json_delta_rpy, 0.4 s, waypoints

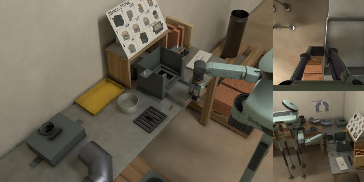R 585 -209 33, 0 0 -100, 100 0 0, 35. Base. Camera 67 883 1266, 48 -52 -71, -76 -65 -4

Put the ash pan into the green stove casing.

{"arm": {"position": {"x": 78.1, "y": 1.3, "z": 0.0}, "rotation": {"roll": -0.5, "pitch": 0.4, "yaw": 0.2}, "grip": 0.21}, "base": {"forward": -0.6, "left": -0.2, "turn_left": 0.0}}
